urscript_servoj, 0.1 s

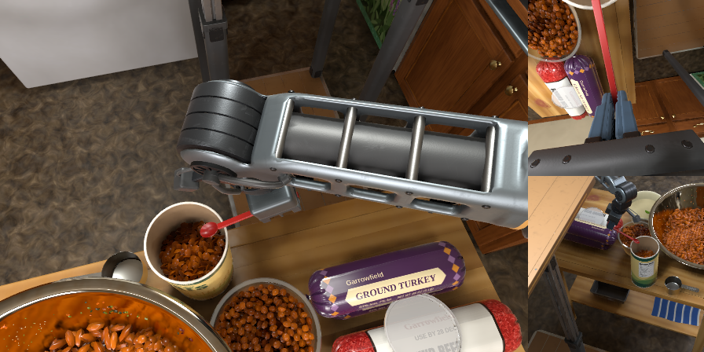R joints -7 95 99 127 81 97 -30, 571 -241 335, 0 34 -94, -100 0 0, 8. Torso joints 479. Camera 741 -336 838, -38 13 -92, 26 97 3
servoj([-0.1173, 1.6639, 1.7227, 2.2123, 1.4212, 1.6952, -0.5196])
rq_move(234)
set_torso([0.479])

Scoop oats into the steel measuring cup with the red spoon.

servoj([0.0750, 1.7300, 1.8082, 2.0236, 1.3046, 1.7047, -0.4900])
rq_move(240)
set_torso([0.481])
